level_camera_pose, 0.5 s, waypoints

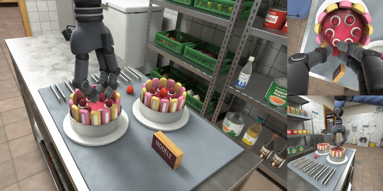R -91 293 442, 9 99 -11, 52 4 85, 9, tips 0 -16 176, 15 13 177, -15 18 178. Base. Camera 434, 5 55 83, 100 -9 0
R477573360509599489552504585009t500500500i500500500m500500500 B500500500

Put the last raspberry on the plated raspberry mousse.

R477582361508599489554504584000t500504498m500494498
